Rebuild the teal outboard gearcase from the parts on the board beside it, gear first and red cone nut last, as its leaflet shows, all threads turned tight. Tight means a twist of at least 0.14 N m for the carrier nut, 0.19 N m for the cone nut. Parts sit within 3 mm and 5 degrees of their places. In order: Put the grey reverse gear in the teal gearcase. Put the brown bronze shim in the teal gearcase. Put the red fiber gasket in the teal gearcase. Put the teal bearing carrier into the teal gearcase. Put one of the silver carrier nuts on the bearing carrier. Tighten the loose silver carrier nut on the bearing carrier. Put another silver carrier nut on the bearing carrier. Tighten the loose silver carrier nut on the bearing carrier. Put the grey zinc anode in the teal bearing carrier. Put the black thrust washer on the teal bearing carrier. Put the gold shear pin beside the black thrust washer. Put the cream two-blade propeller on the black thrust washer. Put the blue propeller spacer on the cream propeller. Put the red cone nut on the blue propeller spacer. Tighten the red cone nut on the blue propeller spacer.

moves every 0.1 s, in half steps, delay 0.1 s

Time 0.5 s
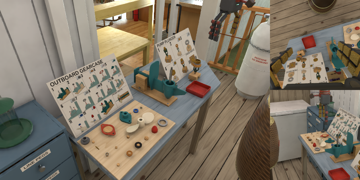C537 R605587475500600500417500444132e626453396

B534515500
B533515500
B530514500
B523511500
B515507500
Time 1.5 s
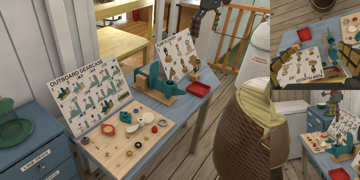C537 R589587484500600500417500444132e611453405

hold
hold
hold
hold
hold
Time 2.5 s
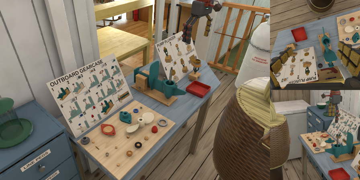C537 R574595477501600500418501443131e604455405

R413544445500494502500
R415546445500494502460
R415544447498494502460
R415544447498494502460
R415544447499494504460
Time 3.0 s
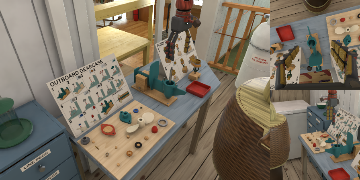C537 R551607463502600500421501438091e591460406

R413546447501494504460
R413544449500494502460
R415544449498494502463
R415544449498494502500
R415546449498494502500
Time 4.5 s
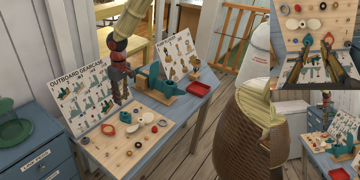C537 R482645424502600501431501427035e541493396

R413544449499494504500
R413544449499494504500
R413544449501494504500
R413542449500494502500
R415542449500494502500
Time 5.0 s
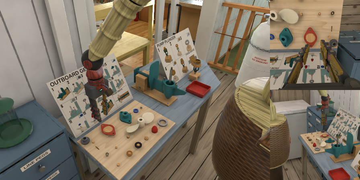C537 R459657411501600500435501424035e528511389

R416540453498494502500
R428540458
R451536472499496504500
R476530485
R493514495
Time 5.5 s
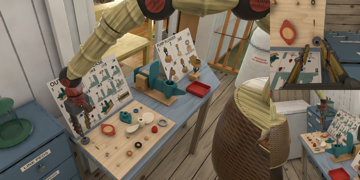C537 R443668401501600500438501422035e520528384

hold
hold
hold
hold
hold
hold
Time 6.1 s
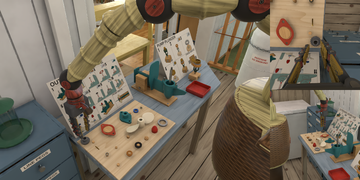C537 R442669401500600500438500422035e519528384

R504492501
hold
hold
hold
hold
R503518493
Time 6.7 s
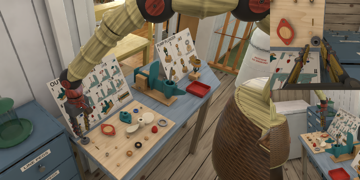C537 R442668402500600500438500422035e519528384

R504540491502500500500
R505550493
R502536498
R504518499
hold
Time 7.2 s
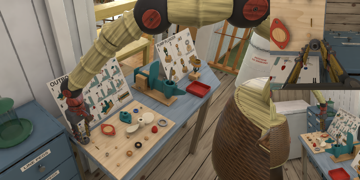C537 R442678400500600501438501422035e518536383

R504496499
hold
R502496500500500500482
R502496500
hold
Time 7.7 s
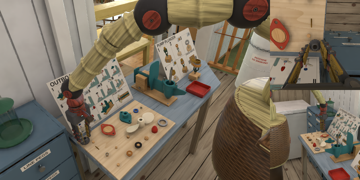C537 R442678400500600501438501422035e518536383

hold
hold
hold
hold
hold
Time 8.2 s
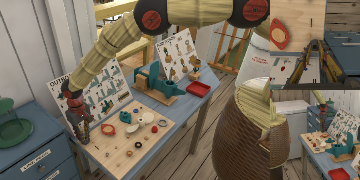C537 R442678400500600501438501422022e518536383

R504492499
R506468501
R511444506
R534432525500502500500
R565438547
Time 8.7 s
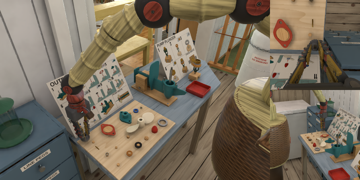C537 R445670402500600501438501422022e520527384

R583446562
R584448566
R585452564500502498500
R585452564
R583450564
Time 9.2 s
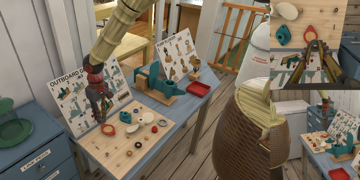C537 R466658419499600500437500423022e531508394

R585450564500502498500
R586450566
R586452566
R586450566
R585452564502502498500
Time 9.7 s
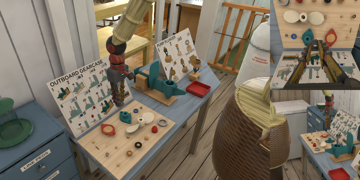C537 R488646436499600500436500423022e545494404

R585452564
R584450566
R584450566500502500500
R584450566
R586452566500502498500
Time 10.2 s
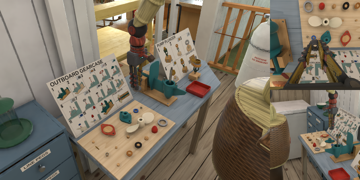C537 R509635452499600500435499424022e561482411

R586450566
R586452566
R584450566502502500500
R584454568
R586456567
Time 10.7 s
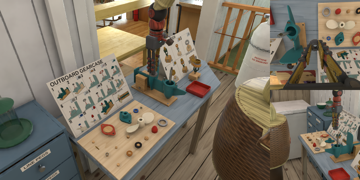C537 R531623469499600500434500425022e576474416

R583464564500502498500
R576472559
R560480549
R544486534
R524492517
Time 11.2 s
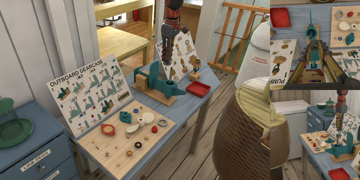C537 R548617483500600500433499426022e586472421

hold
hold
hold
hold
R516506490
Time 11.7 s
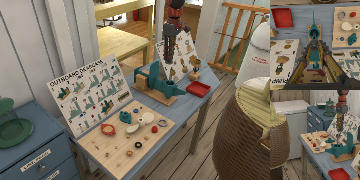C537 R549617483500600500433500426022e586472421

R529514482
R527522482
R514522491
R505526497
R502526500
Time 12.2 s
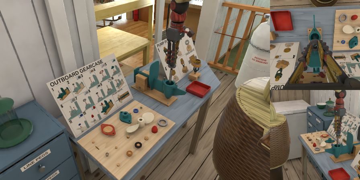C537 R553623480500600500433500426022e587473422

R502526500502500500500
R502532500
R503544497
R503558497500500500500
R502566500
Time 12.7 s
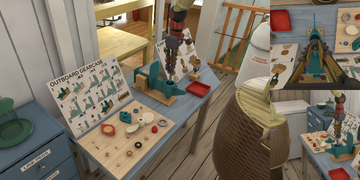C537 R553635480501600500433501426022e584480427

R502566500
R504562499
R504558499
R503544497
R502528498
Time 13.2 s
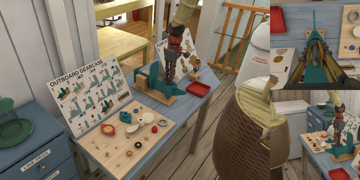C537 R553651481501600500433501426022e580491434

R502512498
hold
hold
hold
R502498500500500500518
hold
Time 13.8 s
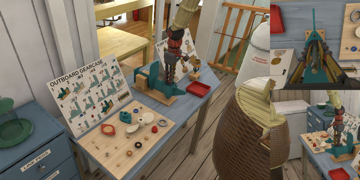C537 R553653481501600501433501426022e579493435

hold
hold
hold
hold
R502482498
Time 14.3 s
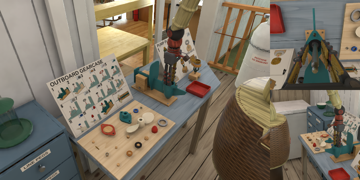C537 R553653481500600501433501426040e579493435

R502454498
R502420500
R504398499
R501386496
R496384491
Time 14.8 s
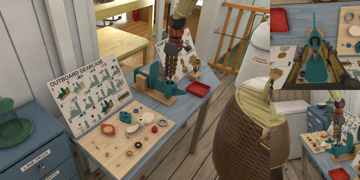C537 R553634480500600501433501426040e584479426

R483410467
R463458434498496500500
R450504409498494498500
R446528401498494498500
R444534402500494500500
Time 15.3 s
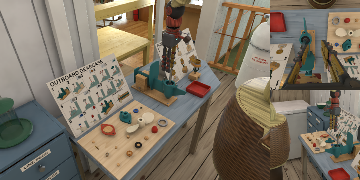C537 R543625464501600501435501424040e581472414

R450540402498494502500
R451540404498494502500
R453542406498494500500
R451542406498494502500
R451544404498494502500
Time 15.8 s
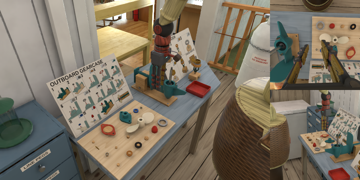C537 R529637439501600501439501420040e568476406

R449544405
R449542405498496502500
R449542407498494502500
R451542406498494502500
R451544404498494502500
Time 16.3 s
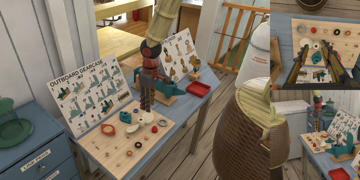C537 R515649415501600501443501418040e554484395

R449542407498494502500
R449542407498494502500
R449542407498494502500
R452542408498494502500
R453538414498494502500
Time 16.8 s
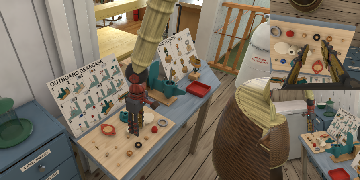C537 R502660391501600501448501415040e541494380

R463536432
R479534458
R492526481
hold
hold
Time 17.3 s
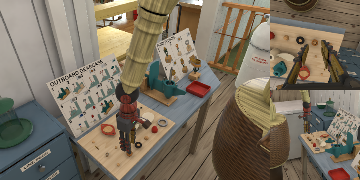C537 R496668381500600501449501414040e536502374

R504496499498498500500
hold
R502498500500500500500
R500506502
R499524504
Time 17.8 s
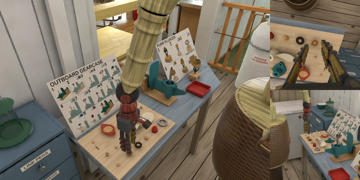C537 R496669381500600500449500414040e535502374

R499540504
R501546504
R502542502
R502532500
R504518499
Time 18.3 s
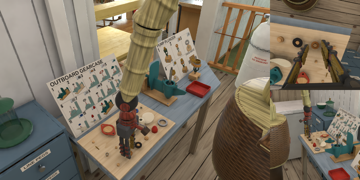C537 R495680382501600500449500414040e531512376

R502506500
hold
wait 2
R502496500500500502482
hold
hold
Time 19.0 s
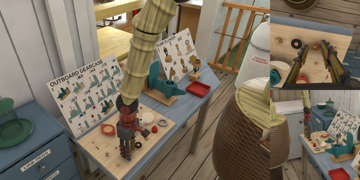C537 R495681382500600500449500414040e531513376

hold
hold
hold
hold
hold
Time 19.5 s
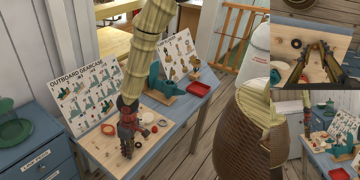C537 R495681382500600500449500414026e531513376

R504496499500500500495
hold
R504482499
R502458502
R512440520
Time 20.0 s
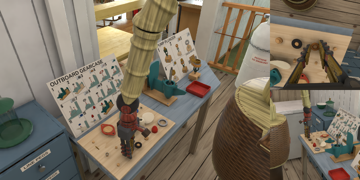C537 R495678382500600500449500414026e532510375

R529436547500502500500
R546442572500504498500
R551444583500506498500
R551446585500506498500
R551448583500506500500
